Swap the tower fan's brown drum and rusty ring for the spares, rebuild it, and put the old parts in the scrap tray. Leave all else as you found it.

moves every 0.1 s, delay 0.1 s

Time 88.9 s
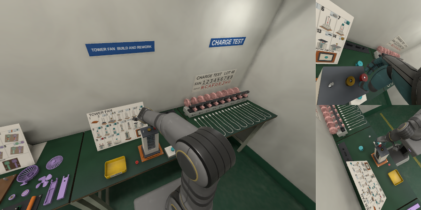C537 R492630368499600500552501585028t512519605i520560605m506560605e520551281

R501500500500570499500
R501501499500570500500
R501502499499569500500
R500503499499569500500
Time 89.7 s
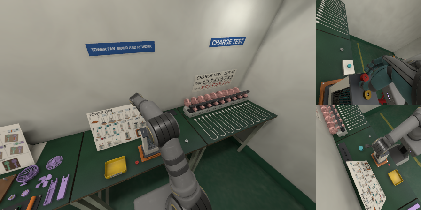C537 R493631367500600501588500452028t512519605i520560605m506560605e501565308

hold
hold
R501499500500500500500t500503500i500498500m500497500
Rt500505500i500495500m500495500
Rt500505500m500495500
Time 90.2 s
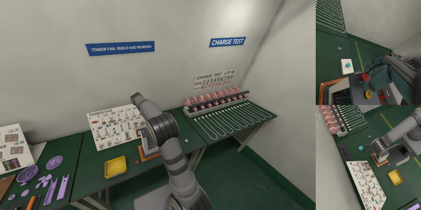C537 R493631367500600500586500449024t513521605i520558605m506558605e501566309

Rt500505500i500495500m500495500
R500500501t500499500i500495500m500495500
Rt500499500i500495500m500495500
Ri500495500m500499500
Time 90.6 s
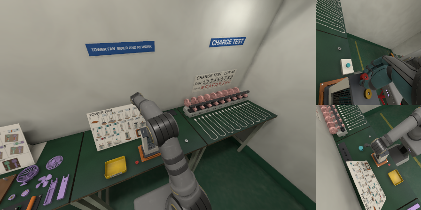C537 R492631367500600500586500449018t513522605i521552605m506553606e501566309

Rt500503499i499499500m500498499
Rt501508498i499498499m500496498
Rt501513497i499495498m499494497
R500500500500499500500t501510498i499495498
R501500500500494500500
R501500500500486500500
R500499500500468500500t500509498
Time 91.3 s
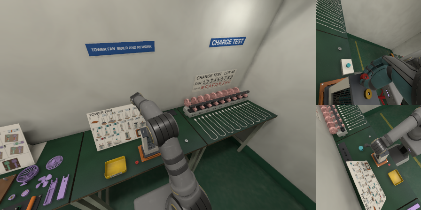C537 R493631367500600500588500453014t513524604i520551605m505552605e501565308

R500499501500450500500
R500499501500437500500
R500499501500433500500
R500499501500432499500t499511496
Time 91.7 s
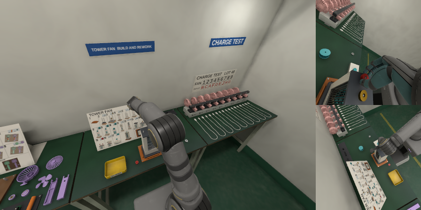C537 R492631368499600500600501499015t513524605i520551605m505552605e505560301

R500499501500432499500t499513496i499494498m500494498
R500500500500432500500
R501499500500433500500
R501499500500437500500
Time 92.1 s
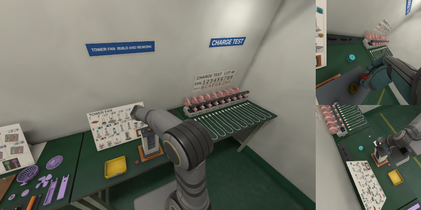C537 R492631368500600500560500580014t513524604i520550605m505551605e518552283

R501500500500442500500
R501500501500448501500
R501500501500454501500
R501499501500459501500
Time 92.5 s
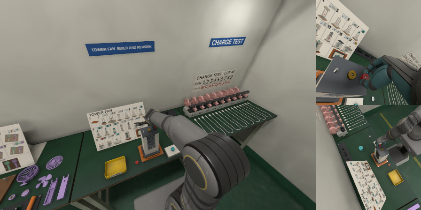C537 R492631367501600499495501600014t513525604i520551605m505552605e525551276

R502500502500461501500
R502500502500460501500
R501500502500459501500
R501500502500458501500
